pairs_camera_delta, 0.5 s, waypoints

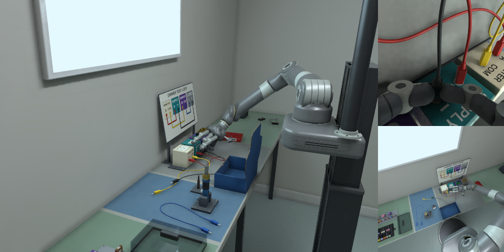R 76 138 1750, -63 75 -17, -28 -43 -86, 5, tips 0 -20 156, 30 94 176, 0 9 160, -30 94 176. Base. Camera 1506, 2 -95 -30

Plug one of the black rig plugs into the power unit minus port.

position x=-13 y=-2 z=+6 rotation rx=+0.1 ry=+0.1 rz=+0.1 grip=-5 thumb thumb_x=+0 thumb_y=+22 thumb_z=-15 index index_x=+0 index_y=+0 index_z=+0 middle middle_x=+0 middle_y=-34 middle_z=-28 ring ring_x=+0 ring_y=-1 ring_z=+0 | base forward=+0 left=+0 turn_left=+0.0
